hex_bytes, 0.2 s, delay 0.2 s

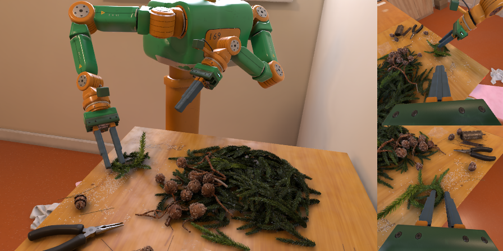R -169 395 660, 38 67 -64, -88 5 -47, 23. L -13 294 784, -58 64 -51, -64 4 77, 0. Camera 414, 1 41 91, 100 -3 0

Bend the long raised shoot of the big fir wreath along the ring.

90089F9197EF7E5828FF0800800800800800800FFF
